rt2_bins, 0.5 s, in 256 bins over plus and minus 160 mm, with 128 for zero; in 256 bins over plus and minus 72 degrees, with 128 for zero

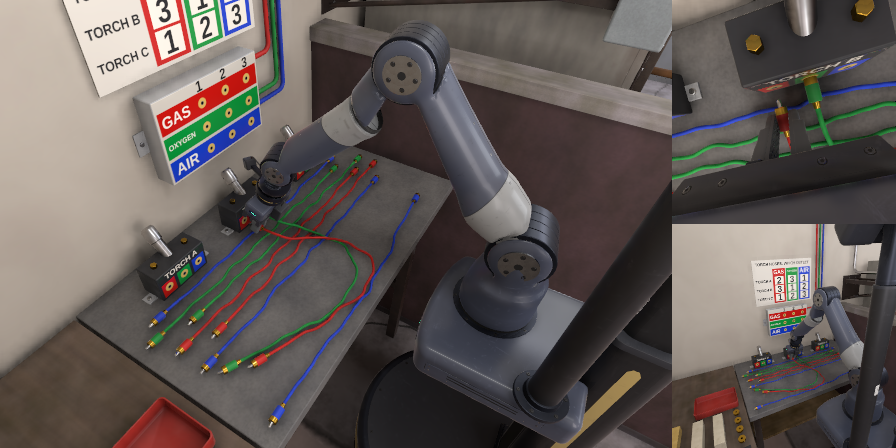R 609 62 35, 37 0 -93, 1 -100 1, 15. Base. Camera 88 620 748, 35 -63 -69, -86 -51 3

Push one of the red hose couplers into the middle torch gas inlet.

0 145 128 128 128 129 128 255 128 128 128
